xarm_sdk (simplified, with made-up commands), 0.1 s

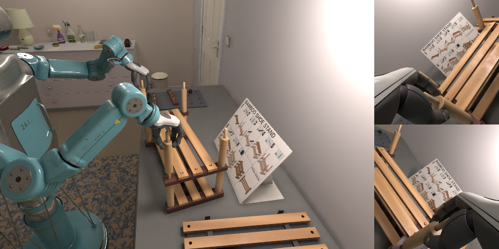R 633 -236 338, 0 2 -100, 90 43 1, 19, tips 16 29 124, 22 63 125, 4 63 125. L 548 193 337, 0 -2 -100, -100 6 0, 17, tips 16 -30 124, 21 -65 125, 4 -60 125. Base. Camera 609 -775 767, 13 82 -55, 99 -15 0
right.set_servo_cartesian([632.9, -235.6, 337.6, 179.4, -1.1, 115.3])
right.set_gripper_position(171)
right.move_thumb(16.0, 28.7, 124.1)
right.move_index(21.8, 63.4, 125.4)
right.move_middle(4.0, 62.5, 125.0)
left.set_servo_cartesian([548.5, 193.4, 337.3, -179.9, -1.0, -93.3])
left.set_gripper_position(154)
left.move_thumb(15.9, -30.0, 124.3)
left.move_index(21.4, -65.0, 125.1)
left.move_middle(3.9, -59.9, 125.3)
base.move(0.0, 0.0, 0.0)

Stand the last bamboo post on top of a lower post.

right.set_servo_cartesian([632.0, -235.1, 331.8, 179.2, -1.6, 115.4])
right.set_gripper_position(38)
right.move_thumb(18.3, 44.7, 119.1)
right.move_index(20.8, 52.4, 122.2)
right.move_middle(4.3, 57.7, 123.1)
left.set_servo_cartesian([548.2, 194.0, 331.2, -179.9, -1.1, -93.4])
left.set_gripper_position(27)
left.move_thumb(17.4, -45.8, 119.8)
left.move_index(20.7, -53.8, 121.9)
left.move_middle(4.5, -54.9, 123.3)
base.move(0.1, 0.1, 0.0)
